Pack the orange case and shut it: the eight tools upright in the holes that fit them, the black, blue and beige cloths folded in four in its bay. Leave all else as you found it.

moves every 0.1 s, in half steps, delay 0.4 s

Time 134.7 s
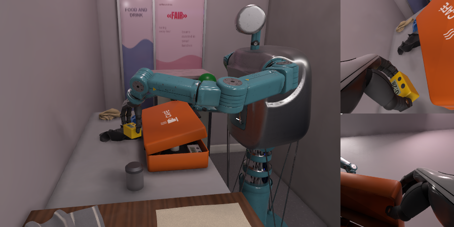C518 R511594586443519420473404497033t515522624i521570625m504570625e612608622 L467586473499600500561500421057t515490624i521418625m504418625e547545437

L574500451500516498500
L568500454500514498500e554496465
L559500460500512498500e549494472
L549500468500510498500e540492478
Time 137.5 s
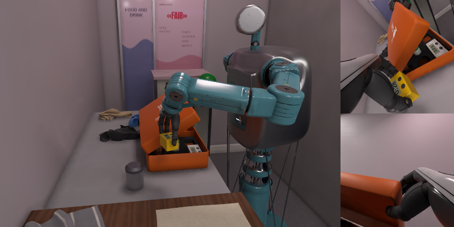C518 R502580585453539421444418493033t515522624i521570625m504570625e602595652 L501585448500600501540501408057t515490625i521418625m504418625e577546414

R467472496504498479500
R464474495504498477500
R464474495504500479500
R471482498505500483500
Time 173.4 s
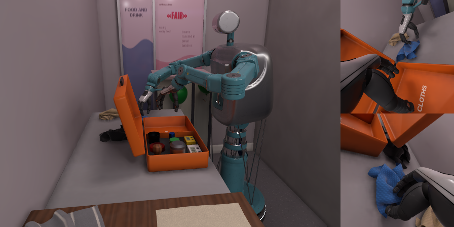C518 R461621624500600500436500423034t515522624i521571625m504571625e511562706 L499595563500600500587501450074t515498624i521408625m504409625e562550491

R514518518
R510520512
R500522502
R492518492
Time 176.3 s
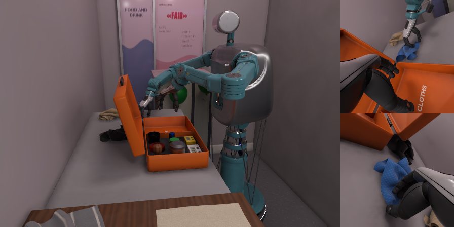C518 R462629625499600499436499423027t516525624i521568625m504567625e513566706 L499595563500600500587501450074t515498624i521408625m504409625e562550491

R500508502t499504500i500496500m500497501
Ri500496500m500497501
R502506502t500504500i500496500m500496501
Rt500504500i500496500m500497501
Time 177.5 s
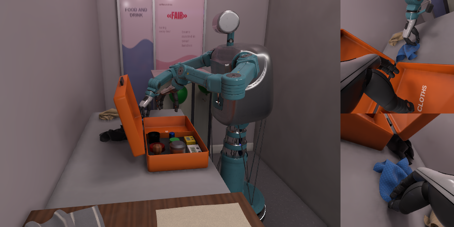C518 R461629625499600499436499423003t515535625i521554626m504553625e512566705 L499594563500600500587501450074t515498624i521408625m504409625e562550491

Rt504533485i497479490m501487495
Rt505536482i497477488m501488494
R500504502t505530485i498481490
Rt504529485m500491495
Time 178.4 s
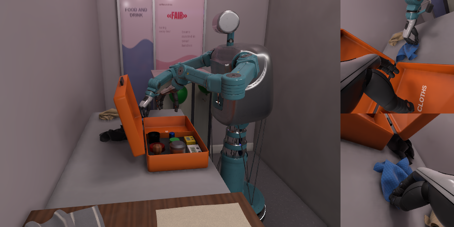C518 R462630625500600500436500423000t514543623i522548625m504549624e512566705 L499594563500600500587501450074t515498624i521408625m504409625e562550491

hold
hold
R502508502
hold
R500506502
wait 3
R502498504
R504488506
R506476510
R508468512
R512466516
R514468522
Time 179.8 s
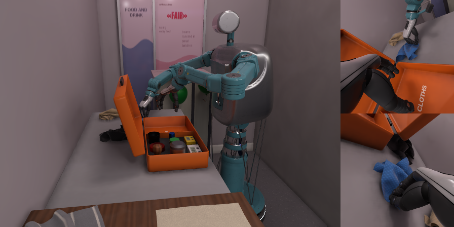C518 R462629625500600500436500423000t514544623i522548625m503549624e513566706 L499595563500600500587501450074t515498624i521408625m504409625e562550491

R514470522
R514474522
R512478520
R510482518
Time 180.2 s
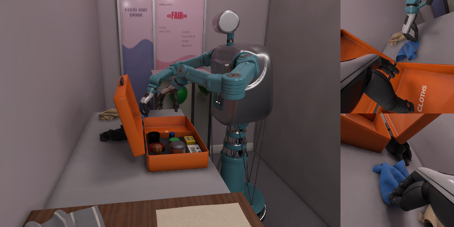C518 R464623628500600500436500423000t514544623i522548625m503549624e513564710 L499594563500600501587501450074t515498624i521408625m504409625e562550491

R508486514
R506490510
hold
R502498502
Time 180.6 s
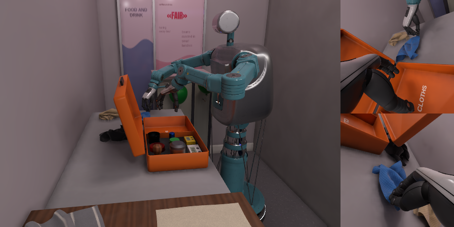C518 R467618633500600500436500423000t514544623i522548625m503549624e515561715 L499594563500600501587501450074t515498624i521408625m504409625e562550491

hold
R500500500
hold
R500498498
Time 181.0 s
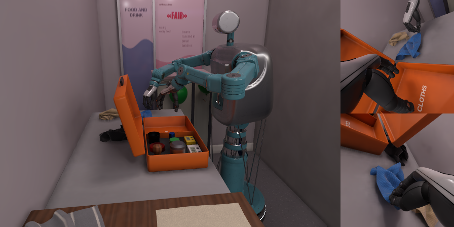C518 R468615635500600500436500423000t514544623i522548625m503549624e517560718 L499594563500600500587501450074t515498624i521408625m504409625e562550491

R498480496500506500500
R498458492500512500500
R496438486500518500500
R494424482500522500500e482466484
R494416480500524500500e480460480
R494414480500524500500e478460476
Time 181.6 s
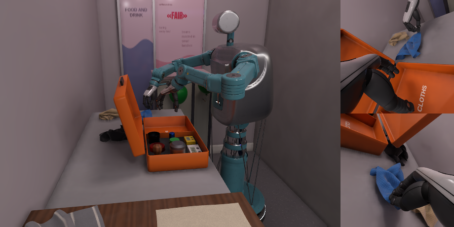C518 R468614635500600500435500424000t514544623i522548625m503549624e516559718 L499595563500600500587501450074t515498624i521408625m504409625e562550491

R492414480500526500500
R490414478502526500500
R488414476502526500500
R484416474500528500500
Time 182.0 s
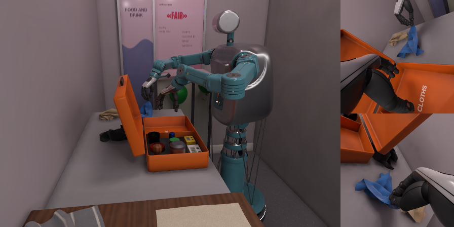C518 R467598631500600500424500435000t514544623i522548625m503549624e513553715 L499594563500600500587501450074t515498624i521408625m504409625e562550491

R482416472500528500500
R482418472500526498500m502490495e484446448
R482420472500526500500
R484424474500526500500
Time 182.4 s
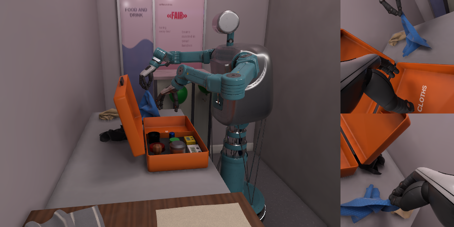C518 R465580627500600500413500451000t514544623i522548625m503549624e508544708 L499594563500600500587501450074t515498624i521408625m504409625e562550491

R486436478500522500500
R488446482500518502500
R490456486500514502500
R492466488500512500500t504526486i497482490m497493496
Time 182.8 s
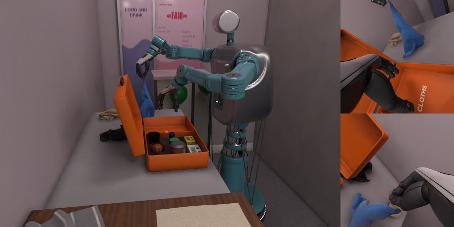C518 R461562621500600500405500469000t514545623i522548625m508548624e504534696 L499594563500600500587501450074t515498624i521408625m504409625e562550491

R496482492
Rt504524488i497482491
Rt505520491i498485493m501494497
Rt503511495i499491496m501497499
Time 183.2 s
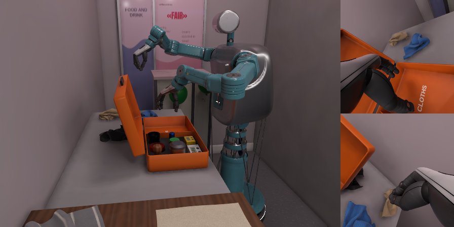C518 R458550617500600500401500483000t515545623i522549625m507548624e504526687 L499595563500600500587500450074t515498624i521408625m504409625e562550491

Rt502501499i500498499m500501500
Rt501496500i501501500m499502501
R500504502t500497500m499502501
R500518504502496496500t500491501i501506502m499509502
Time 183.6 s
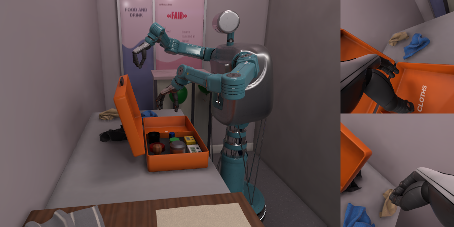C518 R458548616500600500401500486000t513547622i521549625m504548624e504524685 L499594563500600500587501450074t515498624i521408625m504409625e562550491

R500536506504492488500t500480501i502519503m498519502
R500556506506490482500t500473501i501527502m500524501
R500568508506486480500i500521499m501516499
R500574510508484478500t501488500i498513498m501512499e498530506
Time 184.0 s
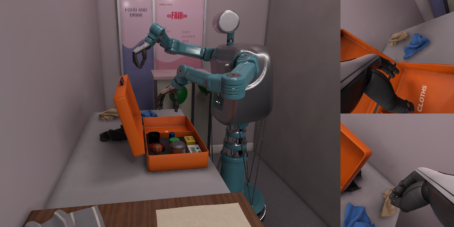C518 R458548616500600500401500486000t514543622i522551625m503550625e504525685 L499594563500600500587501450074t515498624i521408625m504409625e562550491

R500576510508484478500i498504498m501506499
R500578510508484478500
R502580508508482476500i499499499
R502580510508482476500
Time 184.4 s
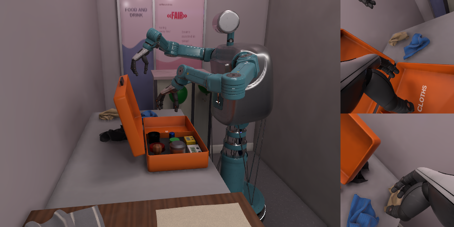C518 R458559617511599504403512478039t514520624i524575628m503572627e503530686 L499595563500600500587501450074t515498624i521408625m504409625e562550491

R502580510508484478500t501501501m501500500
R500580510508484478500
R500580508508484478500
R500580508508484480500
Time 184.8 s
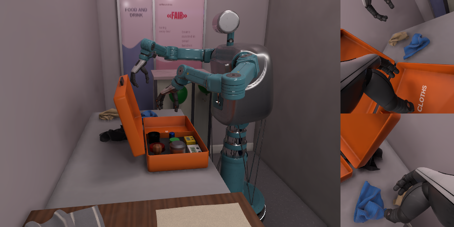C518 R459575620527595513410530468048t514515624i522578626m504578626e502537684 L499594563500600500587501450074t515498624i521408625m504409625e562550491

R502580506506486482500
R502578504504492490500e504530480
R500578502e504530490
R500574502
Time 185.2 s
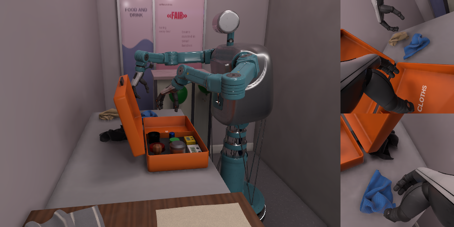C518 R460592622541588522421547460047t515516625i521578625m504578626e502545679 L499594563500600500587501450074t515498624i521408625m504409625e562550491

R502570502
R504558502
R506544502
R510528506
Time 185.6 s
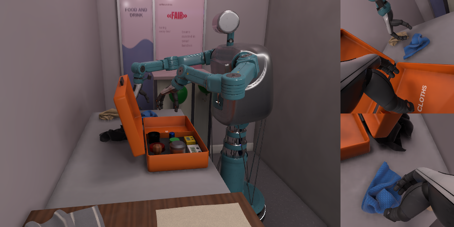C518 R460609623547584528428555456046t515516625i521578625m505578626e503552674 L499595563500600500587501450074t515498624i521408625m504409625e562550491

R514512510
R512504508
hold
hold
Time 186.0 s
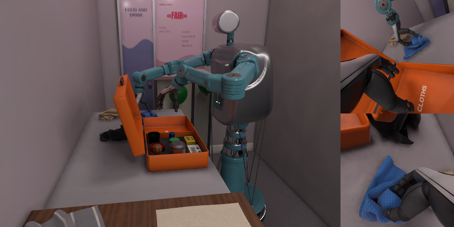C518 R461622624547584528428554456046t515516625i521578625m505578626e504559674 L499594563500600500587501450074t515498624i521408625m504409625e562550491

hold
hold
Rt500503500i500497500m500497500
Rt500505500i500495500m500495500
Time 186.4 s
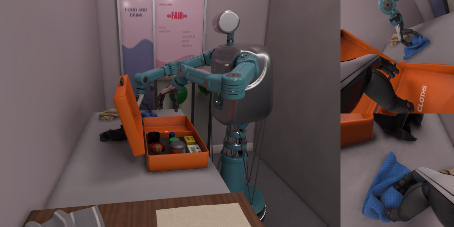C518 R463624625546584528428554456046t515516625i521578625m505578626e505560677 L499594563500600500587501450074t515498624i521408625m504409625e562550491

Ri500495500m500495500
Rt500505500i500495500m500494500
Rt500505500i500495500m500494500
Rt500505500i500495500m500494500
Rt500505500i500495500m500494500
Rt500505500i500495500m500494500
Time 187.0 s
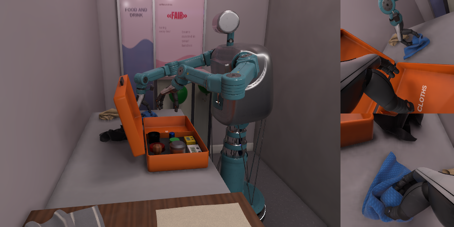C518 R463623625546584528428554456037t515520625i521573625m505573626e505560677 L499595563500600500587501450074t515498624i521408625m504409625e562550491

Rt500505500i500495500m500494500
Rt500506500i500495500m500494500
Rt500505500i500495500m500494500
Rt499506500i500494500m500494500
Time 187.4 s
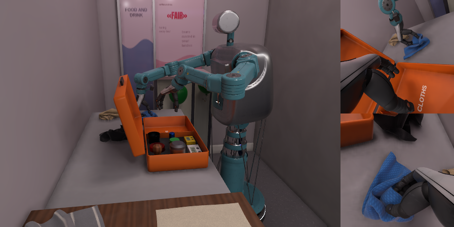C518 R463623625546584528428554456025t516526625i521567625m505566626e505560677 L499594563500600500587501450074t515498624i521408625m504409625e562550491

Rt499506500i500494500m500494500
Rt500506500i500494500m499494500
Rt500506500i500494500m499494500
Rt500507499i500494499m500494499
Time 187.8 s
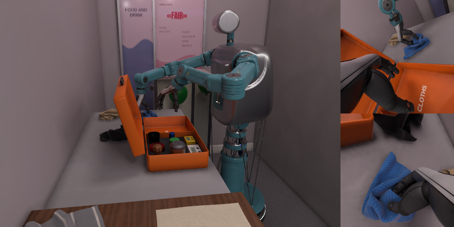C518 R463623625546584528428554456012t516532625i521561626m505558626e505560677 L499594563500600500587501450074t515498624i521408625m504409625e562550491

Rt500508499i500493499m500494499
Rt500506499i500493498
Rt500504499i500493498
Rt501510497i499494498m501495498
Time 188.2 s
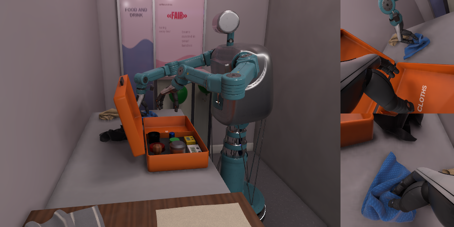C518 R463623625546584528428554456001t515537625i521555626m504552626e505560677 L499594563500600500587501450074t515498624i521408625m504409625e562550491

Rt501515496i498493498m501494497
hold
Ri499492497
Rt501515495
Rm501494497
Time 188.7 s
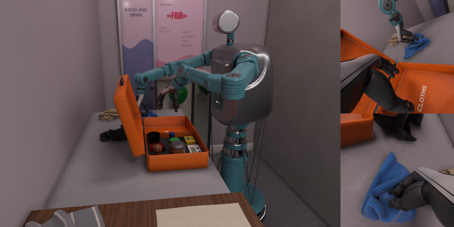C518 R463623625546584528428554456000t515536626i522552626m504550627e505560677 L499594563500600500587501450074t515498624i521408625m504409625e562550491

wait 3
R498486500496498504500
R498470500494496510500
R496454500492494514500
R498448500490492514500
R496442500488492516500e498474542
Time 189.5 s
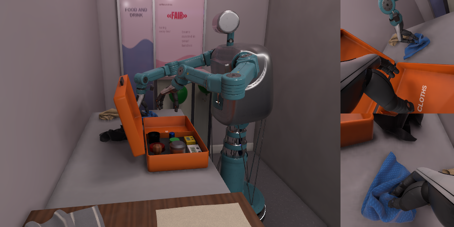C518 R463623625546584528428554456000t515537626i522552626m504551627e505560677 L499594563500600500587501450074t515498624i521408625m504409625e562550491

R496438500486492518500
R498438498486490518500
R498440496486490516500
R498440494486490516500
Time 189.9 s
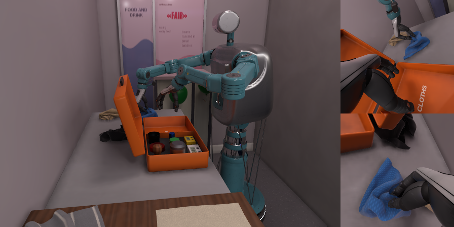C518 R462615625537589525426545450000t515537626i522552626m504551627e504557684 L499594563500600501587501450074t515498624i521408625m504409625e562550491

R498440494484488516500
R498440494484488518500
R498440494484488518500
R498440494484488516500
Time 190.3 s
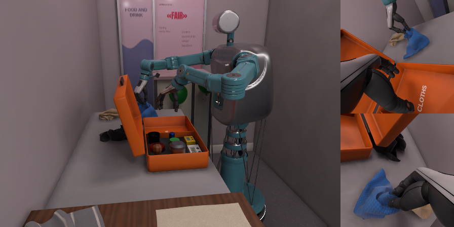C518 R461602624523596518424529441000t515537626i522552626m504551627e505552693 L499594563500600501587501450074t515498624i521408625m504409625e562550491

R498440494486490516500e506480524
R500440494490490512500
R500440494494490506500
R498440494498492502500
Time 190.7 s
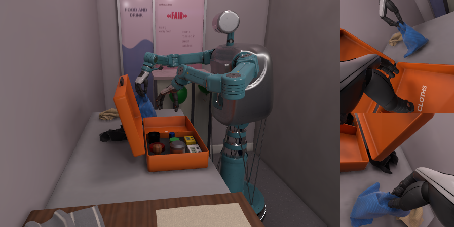C518 R460589623509599508427512432000t515537626i522552626m504551627e506550700 L499595563500600501587501450074t515498624i521408625m504409625e562550491

R496440494498494500500
R498440494500494500500
R500440494500492500500
R498442496500492500500
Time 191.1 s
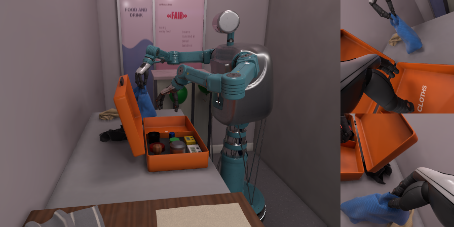C518 R459576621500600500432500427000t515537626i522552626m504551627e506545703 L499594563500600500587501450074t515498624i521408625m504409625e562550491

R498448496500494500500
R498454496500496500500
R500460496500496500500
R500468496500496500500
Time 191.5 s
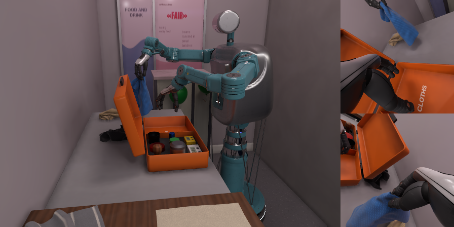C518 R459563620500600500436499423000t515537626i522552626m504551627e505539700 L499595563500600500587501450074t515498624i521408625m504409625e562550491

R500476498
R498488500
hold
hold
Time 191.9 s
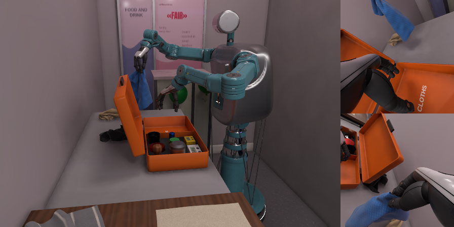C518 R459553619500600499439499421000t515537626i522552626m504551627e505534697 L499594563500600500587501450074t515498624i521408625m504409625e562550491

R502500500500498500500
hold
R500500500
hold
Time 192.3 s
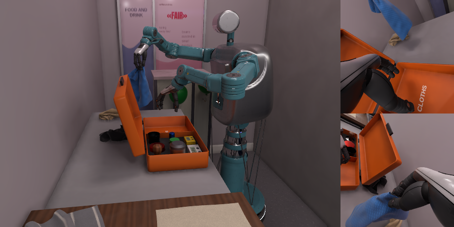C518 R458550619500600500440499420000t515537626i522552626m504551627e504532696 L499594563500600500587501450074t515498624i521408625m504409625e562550491

hold
hold
hold
hold
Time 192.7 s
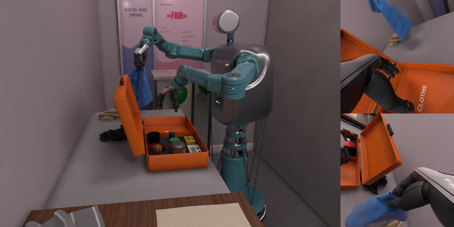C518 R459550619500600500440499420000t515537626i522552626m504551627e504533696 L499594563500600500587501450074t515498624i521408625m504409625e562550491

hold
hold
hold
hold
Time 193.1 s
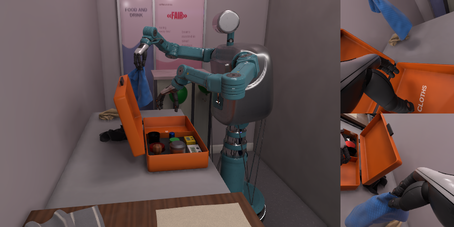C518 R459550619500600500440499420000t515537626i522552626m504551627e504533696 L499594563500600500587501450074t515498624i521408625m504409625e562550491

hold
hold
hold
hold
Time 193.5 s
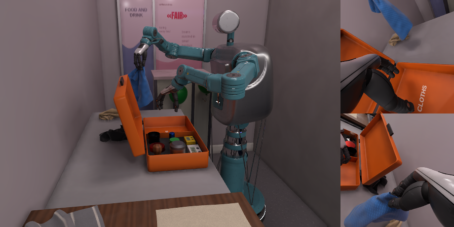C518 R459550619500600500440499420000t515537626i522552626m504551627e504533696 L499594563500600500587501450074t515498624i521408625m504409625e562550491

hold
hold
hold
hold
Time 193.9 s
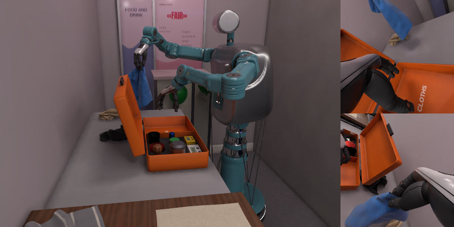C518 R459550619500600500440499420000t515537626i522552626m504551627e504533696 L499594563500600500587501450074t515498624i521408625m504409625e562550491

R514504506500504500500e504496516
R532508514500510500500
R546510522500514500500
R556514524500516500500
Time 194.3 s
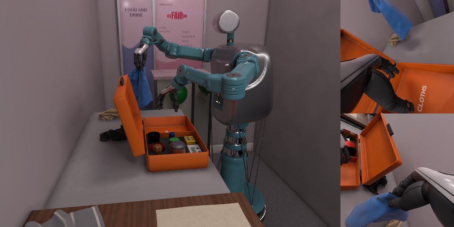C518 R459550619500600500440499420000t515537626i522552626m504551627e504533696 L499594563500600500587501450074t515498624i521408625m504409625e562550491

R562516526500518500500
R566516528500520498500
R566516528500520498500
R566516528502518498500
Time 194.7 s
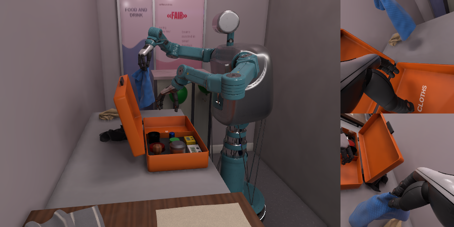C518 R466552622499600500434499425000t515537626i522552626m504551627e506533701 L499594563500600501587501450074t515498624i521408625m504409625e562550491

R568516526502518498500
R568516522500518498500e514494524
R564516520500516498500e512492518
R558516518500516498500e510490514
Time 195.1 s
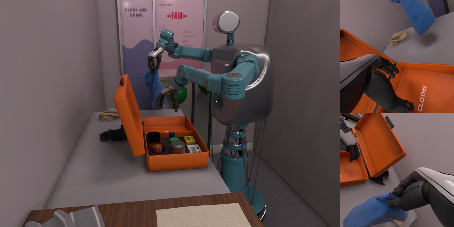C518 R480555628499600499424499435000t515537626i522552626m504551627e509534710 L499594563500600501587501450074t515498624i521408625m504409625e562550491

R550514514500514500500e506492508
R544510512502510500500e502494502
R534508510502508498500
R526506506500506498500
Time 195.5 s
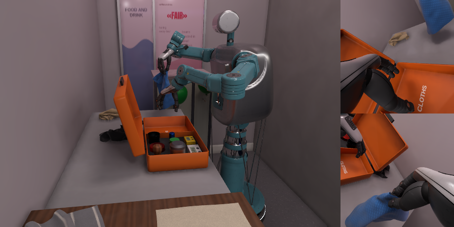C518 R494559633500600500416499445000t515537626i522552626m504551627e513534716 L499594563500600501587501450074t515498624i521408625m504409625e562550491

R514504504
hold
hold
hold
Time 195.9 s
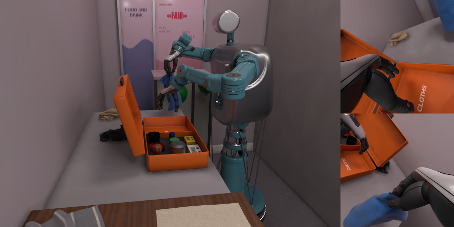C518 R503561635500600500412500452000t515537626i522552626m504551627e513532717 L499594563500600501587501450074t515498624i521408625m504409625e562550491

hold
hold
R502500498
hold
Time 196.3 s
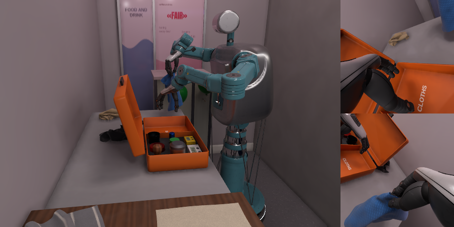C518 R504561635500600500412500452000t515537626i522552626m504551627e514532717 L499595563500600500587501450074t515498624i521408625m504409625e562550491

hold
hold
hold
hold
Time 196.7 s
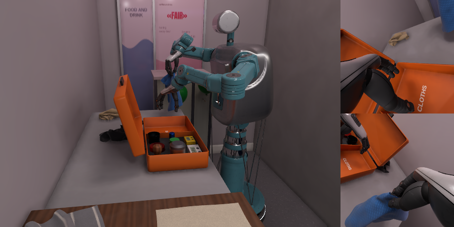C518 R504561635500600500412500452000t515537626i522552626m504551627e513532717 L499594563500600500587501450074t515498624i521408625m504409625e562550491

hold
hold
hold
hold
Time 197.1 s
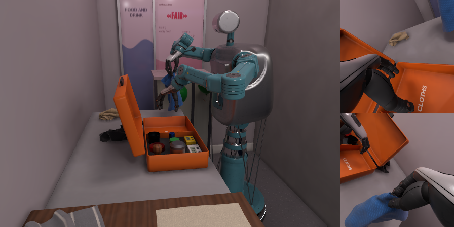C518 R504561635500600500412500452000t515537626i522552626m504551627e513532717 L499594563500600500587501450074t515498624i521408625m504409625e562550491

hold
hold
hold
R500502500500502500500
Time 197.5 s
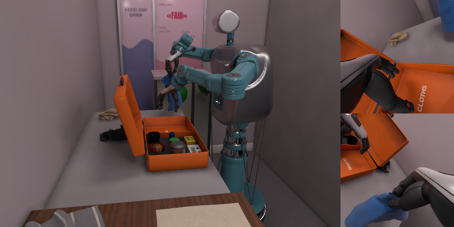C518 R504561635500600500412500452000t515537626i522552626m504551627e513532717 L499594563500600500587501450074t515498624i521408625m504409625e562550491

R498514500500504500500
R498526500500506500500
R496538500500508500500
R492546498500510500500
R486548498500510500500
R476544498500508502500
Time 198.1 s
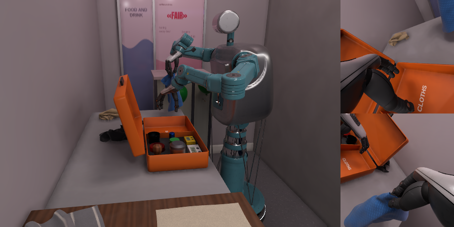C518 R504563635500600500411500454000t515537626i522552626m504551627e513533717 L499594563500600500587501450074t515498624i521408625m504409625e562550491

R464538496500506502500
R456532492500504500500
R452528492500504500500
R452526492500504500500
